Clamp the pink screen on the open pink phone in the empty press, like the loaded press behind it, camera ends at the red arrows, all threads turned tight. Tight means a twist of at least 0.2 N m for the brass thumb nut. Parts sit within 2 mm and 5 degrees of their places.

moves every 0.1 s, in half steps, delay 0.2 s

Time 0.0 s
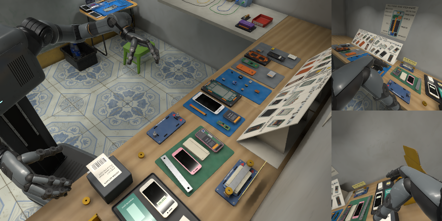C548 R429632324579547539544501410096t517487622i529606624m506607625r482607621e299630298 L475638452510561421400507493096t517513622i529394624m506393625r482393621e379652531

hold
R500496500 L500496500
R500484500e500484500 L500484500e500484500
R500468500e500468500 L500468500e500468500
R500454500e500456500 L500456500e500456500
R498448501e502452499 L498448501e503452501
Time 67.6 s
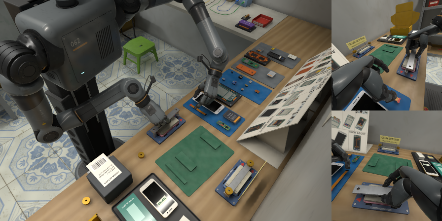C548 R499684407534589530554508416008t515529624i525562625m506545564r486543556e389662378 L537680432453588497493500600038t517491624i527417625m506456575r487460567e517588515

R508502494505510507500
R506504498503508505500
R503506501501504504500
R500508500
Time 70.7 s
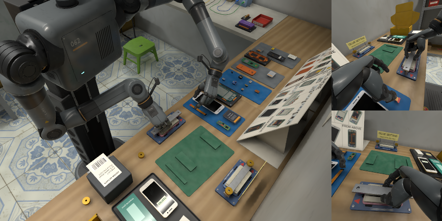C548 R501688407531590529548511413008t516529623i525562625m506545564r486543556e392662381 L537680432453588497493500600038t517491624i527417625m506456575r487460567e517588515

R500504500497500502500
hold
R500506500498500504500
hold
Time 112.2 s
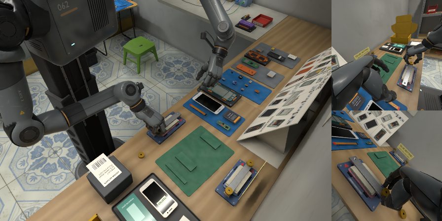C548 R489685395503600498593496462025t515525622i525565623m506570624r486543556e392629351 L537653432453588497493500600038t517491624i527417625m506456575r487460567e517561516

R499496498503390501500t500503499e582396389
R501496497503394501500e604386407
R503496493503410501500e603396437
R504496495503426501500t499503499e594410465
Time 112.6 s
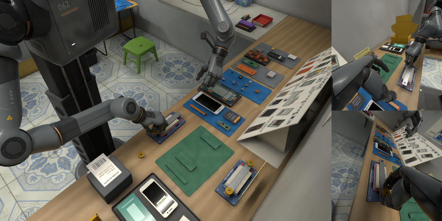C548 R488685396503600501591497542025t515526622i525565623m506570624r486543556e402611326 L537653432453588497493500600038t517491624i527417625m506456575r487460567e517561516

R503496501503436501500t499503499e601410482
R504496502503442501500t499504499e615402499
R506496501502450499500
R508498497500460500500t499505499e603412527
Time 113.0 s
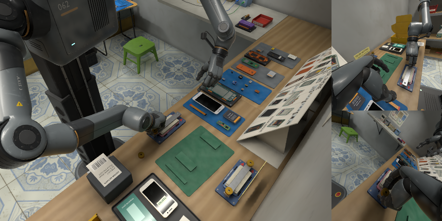C548 R488685395502600503552497585025t515526622i525565623m506570624r486543556e423592317 L537653432453588497493500600038t517491624i527417625m506456575r487460567e517560515

R505500497498464501500e564454526
R501498502498464501500t500505499
R499498503500464500500e492534506
R497500499500456500500
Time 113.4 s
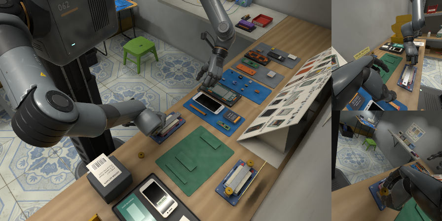C548 R488685394501600503523496597024t514527621i525566623m506570624r486543556e442576321 L537653432453588497493500600038t517491624i527417625m506456575r487460567e517561515

R497500499498430501500
R500500500499402503500
R504500502501390502500i500497499e561526568
R505498504500388500500
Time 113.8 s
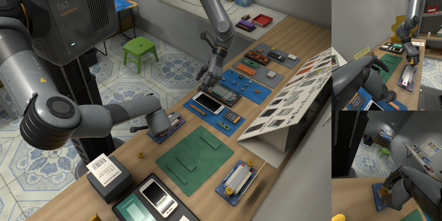C548 R488685394500600503486497599023t515529621i525567624m506570624r486543556e442583324 L537653432453588497493500600038t517491624i527417625m506456575r487460567e517561515

R504498502498390501500t500502499e567506585
R504500502498390501500i500497499
R504500502497388499500t500501499i500496499e552496583
R502500503499388498500t500501500
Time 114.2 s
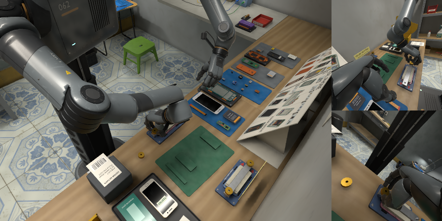C548 R488685394497600503419496558022t515529621i525566623m506570624r486543556e454587339 L537653432453588497493500600038t517491624i527417625m506456575r487460567e517561515

R504500502499388498500t499501500e535488566
R504500502497388499500t499501500i500496499
R504502502497390499500i500495499e523480547
R502502503499400498500t500500501
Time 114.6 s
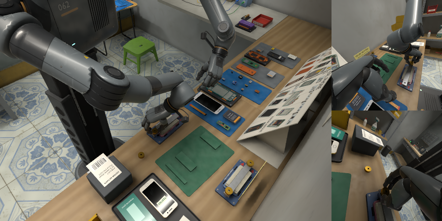C548 R489685394497600500402497481022t515529621i525566623m506570624r486543556e463586354 L537653432453588497493500600038t517491624i527417625m506456575r487460567e517561516

R501500502499438498500
hold
R501500502500496500500t501500499
hold
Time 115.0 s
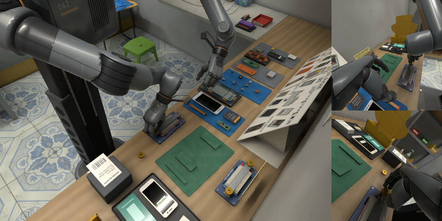C548 R489685394498600497435496424022t515529622i525565623m506570624r486543556e466582360 L537653432453588497493500600038t517491624i527417625m506456575r487460567e517561515

hold
Rt502498502i500504501m500498500r500497511
R498502501t502503503i500505502m500492501
R498502501t501497502i500503501m500501500
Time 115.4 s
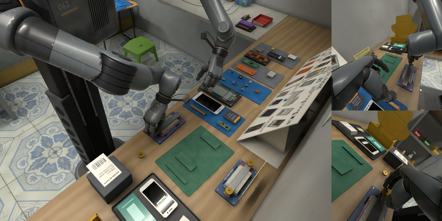C548 R490685394497600497436496423022t515528621i525564623m506570624r486543556e467582361 L537653432453588497493500600038t517491624i527417625m506456575r487460567e517561515

Rt501509498i500495499m500495498r500501500
Rt502521493i499488497m500490495r500500497
Rt503524491i499487497m500488495r500500497
Rt502515495i499493498m500491497r500500497
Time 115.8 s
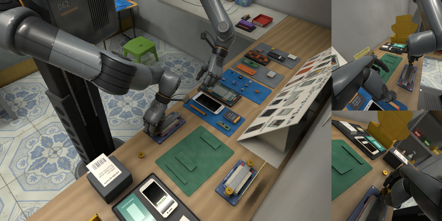C548 R489685394498600497436496423020t517530622i525566624m506568624r487540566e467582361 L537653432453588497493500600038t517491624i527417625m506456575r487460567e517561515

Rt502517494i499490497m500489496r500500497
R498500501r500500497
Rr500500497
R498500501500510500500
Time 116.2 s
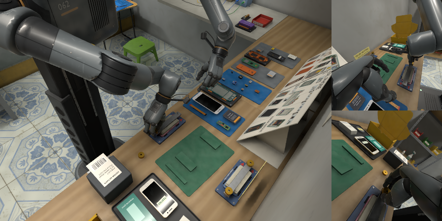C548 R489685394498600497436496423018t517532622i525565624m506567624r487540562e467582361 L537653432453588497493500600038t517491624i527417625m506456575r487460567e517561515

R499500498500550500500t502518494r500501497e494510492
R499500498500590500500
R497500499500608500500
R497500499501610502500t503521493i499488497m500488496r500501499e476518454
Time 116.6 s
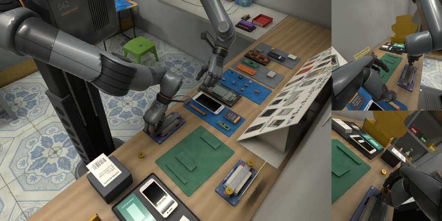C548 R489685394497600497425496434018t517531622i525565624m506567624r487540559e466583360 L537653432453588497493500600038t517491624i527417625m506456575r487460567e517561515

R498500501501610502500t503524491i499487496m500486495
R498500504500608500500t503527489i499485495m500485494r500502499e464508433
R498500504502610499500
R498500504502610499500e448498420
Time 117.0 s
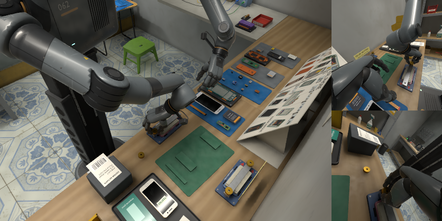C548 R489686393496600500400496508017t517532622i525565624m506567624r487542557e461587350 L537653432453588497493500600038t517491624i527417625m506456575r487460567e517561515

R501500504502610499500
R502500506502610499500e435488423
R502500506502610499500
R503500505502602499500e453470445
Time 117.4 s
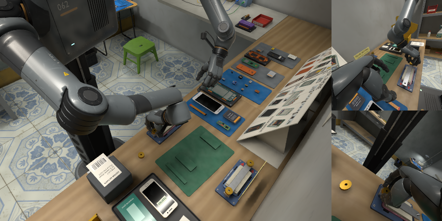C548 R488686393497600502438497578017t517531622i525564624m506566624r486543556e450587334 L537653432453588497493500600038t517491624i527417625m506456575r487460567e517560515

R506500505502576499500
R506500505501548497500
R508500504501534497500e512466497
R508500504501532497500e513468498
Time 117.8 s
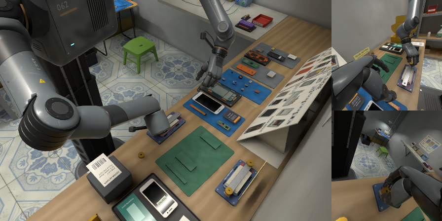C548 R487686394499600503508497600017t518531623i525564624m506565624r486543556e440580321 L537653432453588497493500600038t517491624i527417625m506456575r487460567e517561515

R508500504501532497500e486498490
R505498507501530497500t502529488m500488495e445544479
R505500507501536497500e405584478
R503500505501548497500e381604489
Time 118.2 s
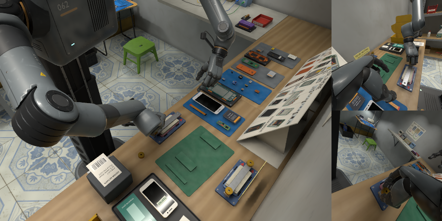C548 R487686394500600503530497595017t518530623i525563624m506564624r486543556e440577320 L537653432453588497493500600038t517491624i527417625m506456575r487460567e517561516

R505500504501558497500e381602506
R505502504499564498500e395592523
R505502507498580497500e395596545
R506502505498596497500e388610577
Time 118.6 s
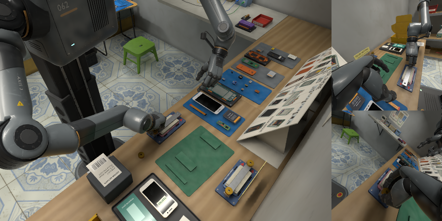C548 R487686395500600504561497579017t517530623i525563624m506565624r486543556e418596318 L537653432453588497493500600038t517491624i527417625m506456575r487460567e517561516

R505502504498604497500e395612605
R506502501496610498500t504529488i499489496
R506504501496612498500e448584637
R506504501497610499500
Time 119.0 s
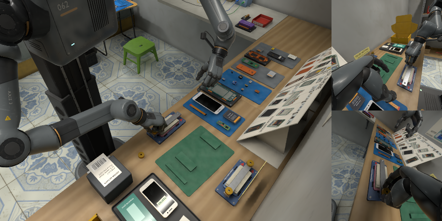C548 R488686395502600502597497525017t516530623i525562624m506565624r486543556e396617332 L537653432453588497493500600038t517491624i527417625m506456575r487460567e517561516

R506504501497610499500e505552639
R504504499496610501500
R503504498496610501500
R503504498497606502500e554508623
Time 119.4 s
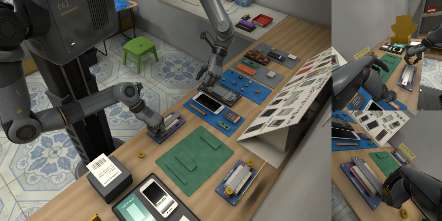C548 R489685396503600500584497446017t515530622i525562624m506566624r486543556e390632360 L537653432453588496493500600038t517491624i527417625m506456575r487460567e517561516

R502504499497570502500
R500504500497528502500
hold
hold
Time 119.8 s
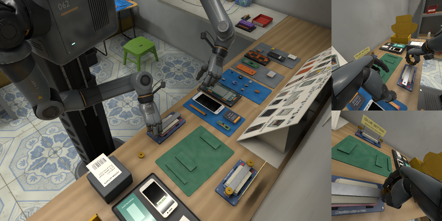C548 R489685395502600497529497404017t515531622i525563624m506566624r486543556e398634384 L537653433453588496493500600038t517491624i527417625m506456575r487460567e517561516

Rt505523492i499489497m500488496
R499502498t502509498i500496499m500495499
Rt499500500i500500499m500501500
Rt499499500i500501500
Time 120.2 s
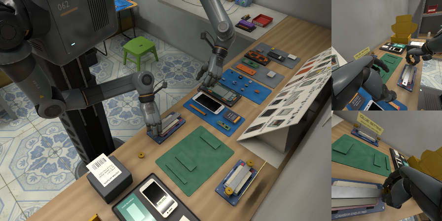C548 R489685395501600497527497404017t515531622i525563624m506566624r486543556e399634385 L537653432453588497493500600038t517491624i527417625m506456575r487460567e517561515

Rt499499500i500502500m500502500
Rt500499499i500502500m500502500
Rt500497499i500503500m500503500
Rm500502500
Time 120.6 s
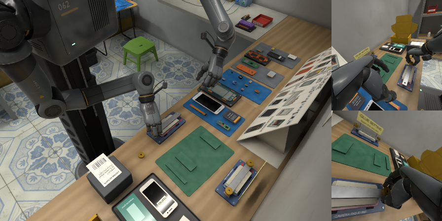C548 R489686395501600497527497404022t515528623i525565624m506568624r486543556e399634385 L537653432453588497493500600038t517491624i527417625m506456575r487460567e517561515

Ri500501500m500500499
Rt501497501i500501500m500499500r500499505
R500498500i500502501m500500501r500497506
Rr500497506
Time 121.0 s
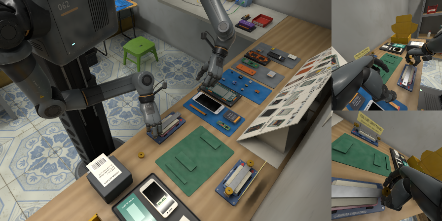C548 R489686395501600496527496404027t515526622i525568624m506570624r486543556e399634385 L537653432453588497493500600038t517491624i527417625m506456575r487460567e517561515

R500498500500494500500t501499501r500499505
R500498500500458500500r500500504
R498498501502418499500r500500503
R496498501502394499500e452488376
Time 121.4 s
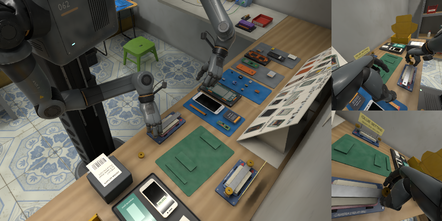C548 R489685395501600497532496405031t516523623i526570625m506570625r487540564e399634384 L537653432453588497493500600038t517491624i527417625m506456575r487460567e517561515

R494498499502388499500r500500501
R494498499502388499500e480460361
R497498502502388499500
R498498501502388499500e526432364
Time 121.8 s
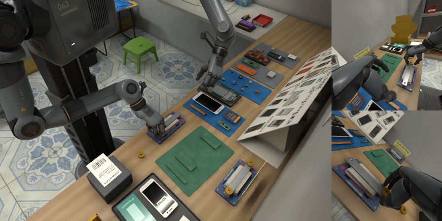C548 R489685395503600498589496454031t516523624i526570625m506570625r487540566e390632362 L537653432453588497493500600038t517491624i527417625m506456575r487460567e517561515

R499498498503390501500
R501498497503394501500
R499498496503398501500
R501498494503410501500e604398429
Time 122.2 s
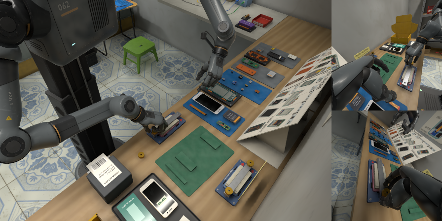C548 R488685396503600500595497533031t517523624i526570625m506570625r487540567e395619334 L537653432453588497493500600038t517491624i527417625m506456575r487460567e517561516

R503496493503422501500e597410458
R500496500503430501500e612404477
R501496502501436502500
R502498496500448500500e627392513
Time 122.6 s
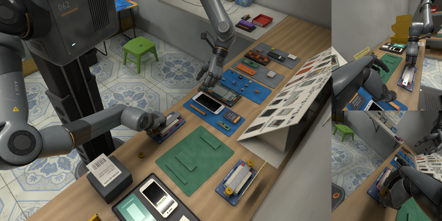C548 R488685395502600503556496582031t517523624i526570625m506570625r487540567e415599319 L537653432453588497493500600038t517491624i527417625m506456575r487460567e517561516

R506500491498458501500e585432522
R502500496498460501500e540484519
R498498501498458501500
R497500499499450503500
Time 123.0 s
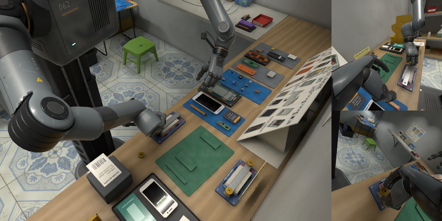C548 R488685394501600503523497597031t517523624i526570625m506570625r487540567e438579320 L537653432453588497493500600038t517491624i527417625m506456575r487460567e517561516

R500500500501428502500
R502500499500404500500
R503498501500392500500
R506498501498388501500e571512580
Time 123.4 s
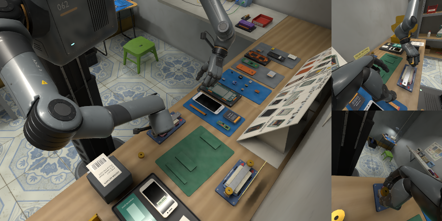C548 R488685394500600504477496597031t517523624i526570625m506570625r487540567e441585324 L537653432453588497493500600038t517491624i527417625m506456575r487460567e517561515

R504500502498388501500
R503500501497388499500e564498587
R500500500497390499500
R503500501497388499500e545490576
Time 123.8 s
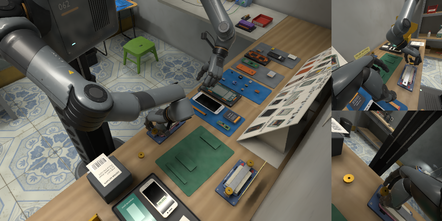C548 R489685394497600503413496550031t517523624i526570625m506570625r487540567e453588339 L537653432453588497493500600038t517491624i527417625m506456575r487460567e517560515

R503502501497388499500
R504502499496388498500
R503502501498388497500e525476544
R501500502498398497500
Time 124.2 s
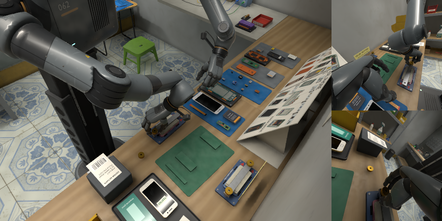C548 R489685394496600500408496461031t517523624i526570625m506570625r487540567e464586356 L537653432453588497493500600038t517491624i527417625m506456575r487460567e517561516

R500500500499440498500
R500500500497478499500
hold
hold
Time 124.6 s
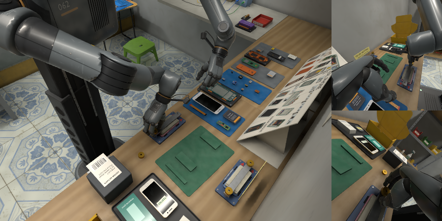C548 R489685394497600498436496424031t517523624i526570625m506570625r487540567e466583360 L537653432453588497493500600038t517491624i527417625m506456575r487460567e517561515

Rt500504500i500496500m500496500
Rt500509500i499495500m500494500
R499500498t500511500i499494500m500494500
Rt500504500i499494500m500500499
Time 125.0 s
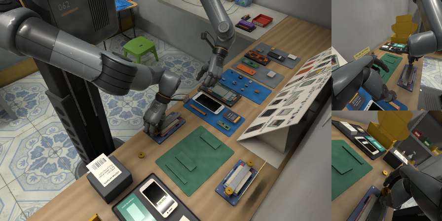C548 R489685394497600497436496423025t517526624i525567625m506568625r487540567e466583361 L537653432453588497493500600038t517491624i527417625m506456575r487460567e517561515

Ri500498500m500497499
Rt502514495i499493497m500491496r500500498
Rt503523492i499489496m500486495r500500497
Rt503523492i499489496r500500497
Ri499489496r500500497
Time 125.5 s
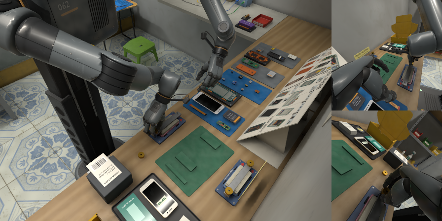C548 R489686394498600497436496423018t517530623i525564625m506566625r487540565e466583361 L537653432453588497493500600038t517491624i527417625m506456575r487460567e517561515

Rr500500497
Ri499489497r500500497
Rr500500497
R500500500502512499500
